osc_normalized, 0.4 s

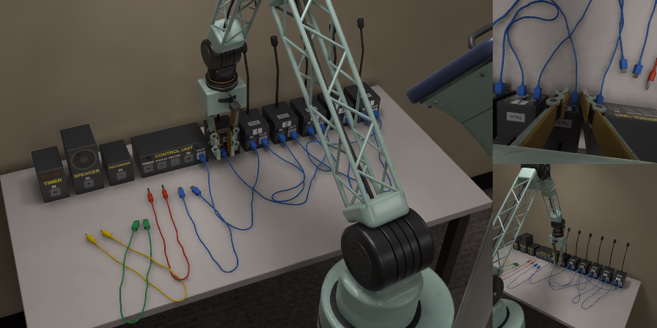R 121 -719 52, 0 0 -100, 100 0 0, 31. Base. Camera 625 729 1317, -28 -70 -65, -93 37 0

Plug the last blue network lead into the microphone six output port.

[0.012, 0.029, 0.081, 0.000, 0.000, 0.000, 0.77, 0.000, 0.000, 0.000]
